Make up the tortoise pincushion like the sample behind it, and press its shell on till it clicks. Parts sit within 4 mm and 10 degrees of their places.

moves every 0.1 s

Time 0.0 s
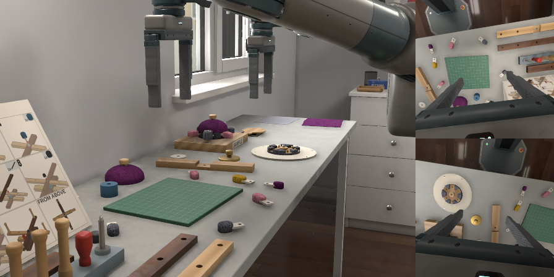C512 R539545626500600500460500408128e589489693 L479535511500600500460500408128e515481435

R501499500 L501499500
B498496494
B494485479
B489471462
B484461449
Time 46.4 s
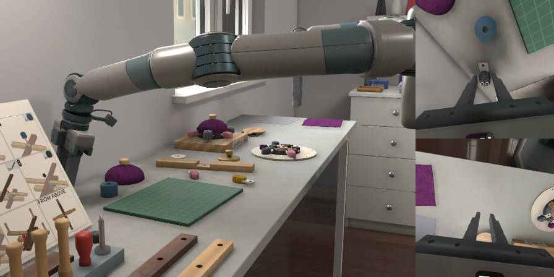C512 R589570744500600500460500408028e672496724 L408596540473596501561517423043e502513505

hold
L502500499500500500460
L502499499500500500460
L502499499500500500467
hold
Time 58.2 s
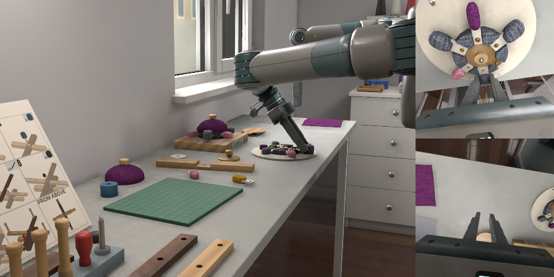C512 R589570744500600500460500408028e672496724 L582595659556580479537498593030e530523590

L500500498500500500514
hold
hold
hold
L501496499
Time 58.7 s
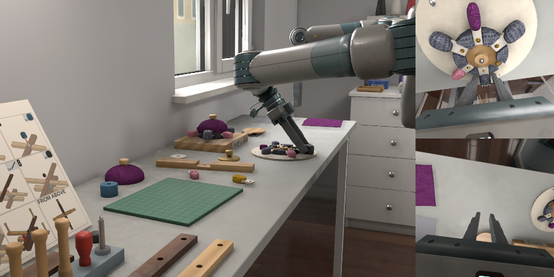C512 R589570744500600500460500408028e672496724 L582595658556580479537499593044e530523590

L501485499
L498472497
L487467489501501500500
L473470478503502501500
L458481467507507503500
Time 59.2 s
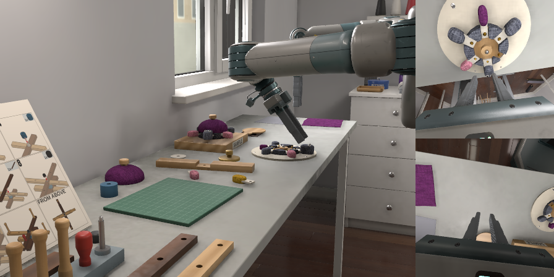C512 R589570744500600500460500408028e672496724 L576585654555581480539497592044e526517587

L447491460510511506500
L442498456512515508500
L440500456513517509500
L441501456513518509500
L440501456513518510500
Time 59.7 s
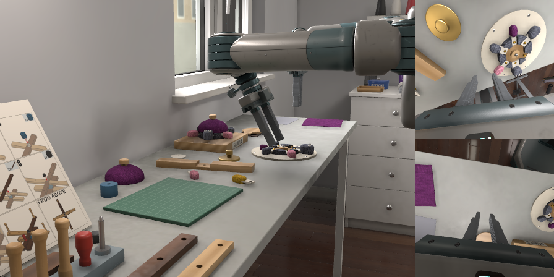C512 R589570744500600500460500408028e672496724 L551584637541590485560486579044e512511566

L440501455512519510500
L440501455511519511500
L440500455510519511500
L440500456510519511500
L439500456509520511500e490492449
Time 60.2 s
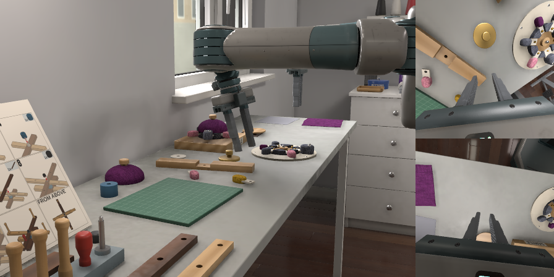C512 R589570744500600500460500408028e672496724 L525585618523597492581486556044e504508541

L440500456508520512500e493492450
L440499456507520512500e495493451
Re495503500 L440500456506520512500e498496451
L440501456505517511500e499499454
L445505458504514510500e501502459
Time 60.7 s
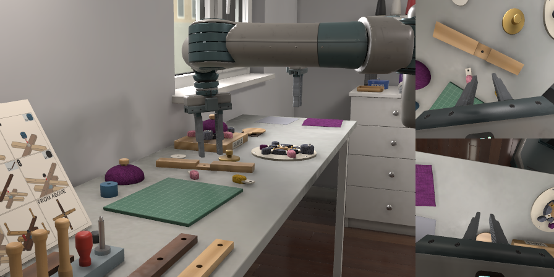C512 R589570744500600500460500408028e672496724 L498585600505600498595496530044e501505519

L458511468502509506500e501506470
L474518479501505503500e501510484
L488515490e500508496
hold
L499501498500500501500
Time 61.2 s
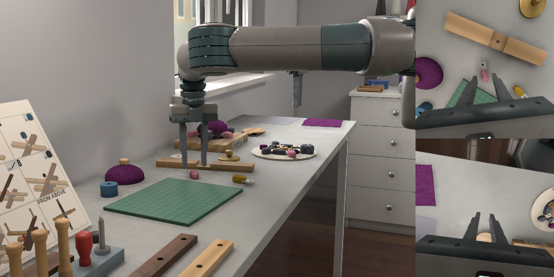C512 R589570744500600500460500408028e672496724 L489591593501600500597499523044e502507510

hold
L501499499
L501501499
L501508499500499500500
L501515499
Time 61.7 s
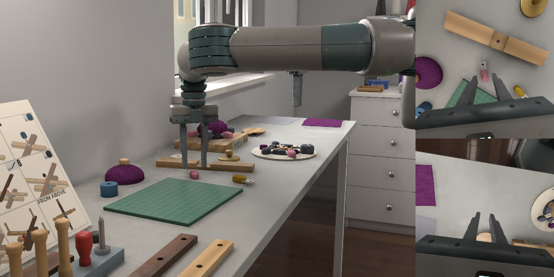C512 R589570744500600500460500408028e672496724 L489592593500600500597500524044e502507510

L500519499
L500519499
L501513499
L501507499
hold
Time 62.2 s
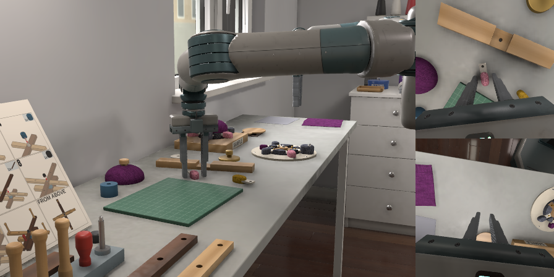C512 R589570744500600500460500408028e672496724 L489598593500600500597500524044e502511511

L501501499500500500460
L501500499500500500460
L501500499500500500477
hold
L500497499
L501485499
L503472502500499500500
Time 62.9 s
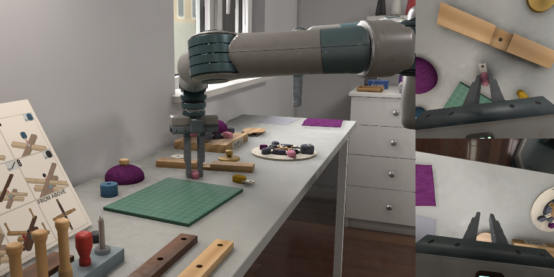C512 R589570744500600500460500408028e672496724 L489598593500600500597500524022e502511511

L515463513501494500500
L530463527500488500500
L543474539500479500500e498487537
Re496500500 L550485546500472500500e500490548
L553494549500467500500
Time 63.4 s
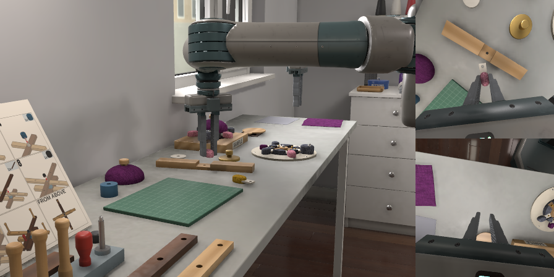C512 R589569744500600500460500408028e672495724 L501585604500600500590500544022e501504520

L554498549500465500500
L554497549500464500500
L554498549501464500500
L555499549501464500500
L554499549501464500500e515502559
